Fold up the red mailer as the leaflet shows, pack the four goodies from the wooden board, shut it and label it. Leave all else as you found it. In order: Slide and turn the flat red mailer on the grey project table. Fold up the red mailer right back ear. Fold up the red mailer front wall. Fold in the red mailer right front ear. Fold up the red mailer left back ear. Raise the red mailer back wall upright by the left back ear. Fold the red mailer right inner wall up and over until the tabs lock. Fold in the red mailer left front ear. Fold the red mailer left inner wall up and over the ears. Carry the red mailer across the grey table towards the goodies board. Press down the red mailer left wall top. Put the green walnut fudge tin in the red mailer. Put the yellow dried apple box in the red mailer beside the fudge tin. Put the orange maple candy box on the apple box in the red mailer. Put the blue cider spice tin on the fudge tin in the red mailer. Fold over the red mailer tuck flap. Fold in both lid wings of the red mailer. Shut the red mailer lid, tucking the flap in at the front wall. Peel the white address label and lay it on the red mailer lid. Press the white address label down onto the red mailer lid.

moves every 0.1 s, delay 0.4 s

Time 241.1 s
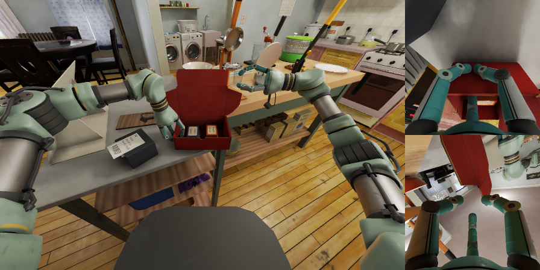C542 R539552383405509530475423442039t500472647i524514647m476514647e605573301 L469602357521598500452511587010t500510647i509496648m483490647e403543311 E500542

Lt500474480i468519468m534520472
Lt500476482i468518469m534519473
hold
Lt500476483
hold
hold
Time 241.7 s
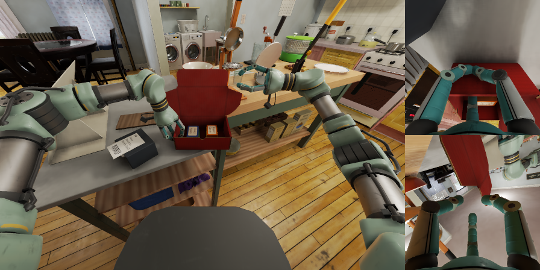C542 R539552383405509530475423442039t500472647i524514647m476514647e605573301 L469602356520598499452511587003t500505645i506497646m485492646e403543311 E500542

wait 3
R499498497
hold
hold
R500498498
hold
hold
R491498498 L500500499
R483498499 L500504499
R474499499 L500507499
R471499500 L500510499
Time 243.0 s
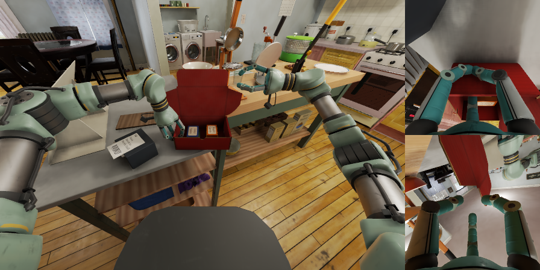C542 R539551383405509530475423442039t500472647i524514647m476514647e606573301 L469602356520598499452511587003t500505645i506497646m485492646e403543311 E500542

R470499500 L499512499
R471499500 L499515499500501500500m533519474
R473499500
R477500500502501499500 Li468518470
R484499501507500497500 L500514499
